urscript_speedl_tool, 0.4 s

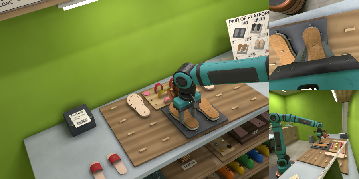R 118 869 951, 0 100 0, -88 0 -47, 51. Camera 1746, -8 58 81, 99 13 0

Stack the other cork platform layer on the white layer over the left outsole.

speedl(in_tool([0.001, 0.001, 0.002, 0.00, 0.01, 0.00]), a=5)
rq_move(113)
